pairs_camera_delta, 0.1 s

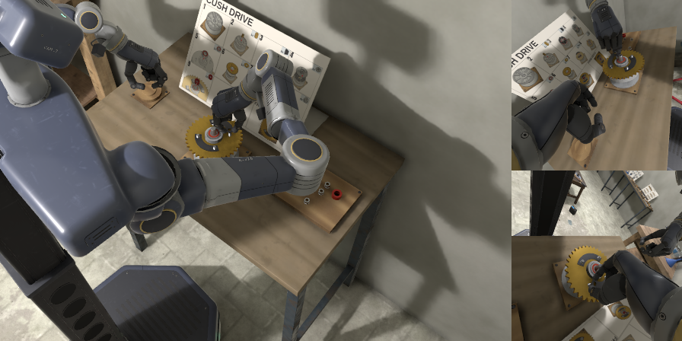R -69 -107 1401, 1 54 84, -100 3 -1, 5, tips 15 33 124, 16 60 125, 7 45 63, -10 43 56, -22 42 51. L -285 -217 1444, 4 75 65, -99 9 -5, 6, tips 18 -31 106, 18 -62 108, 6 -43 74, -10 -40 66, -21 -39 60. Base. Camera 1226, 0 -56 -83

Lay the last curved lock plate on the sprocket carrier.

R: position x=+0 y=+2 z=+2 rotation rx=+0.9 ry=-0.4 rz=+0.3 grip=-5 thumb thumb_x=+1 thumb_y=+13 thumb_z=-4 index index_x=+2 index_y=-13 index_z=-4 middle middle_x=+0 middle_y=-1 middle_z=+1 ring ring_x=+0 ring_y=+0 ring_z=+0 little little_x=+0 little_y=+0 little_z=+0 | L: position x=+0 y=+0 z=+0 grip=+1 thumb thumb_x=+0 thumb_y=+0 thumb_z=+0 index index_x=+0 index_y=+0 index_z=+0 middle middle_x=+0 middle_y=+0 middle_z=+0 ring ring_x=+0 ring_y=+0 ring_z=+0 little little_x=+0 little_y=+0 little_z=+0 | base forward=+0 left=+0 turn_left=+0.0
